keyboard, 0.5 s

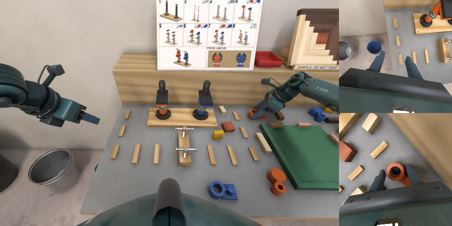R 410 470 491, -36 91 19, 51 1 86, 56. L -259 319 309, 18 87 47, 94 0 -35, 56. Base. Head 0 44. Camera 501, 0 69 72, 100 0 0

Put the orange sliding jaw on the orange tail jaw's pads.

R> f5 x22
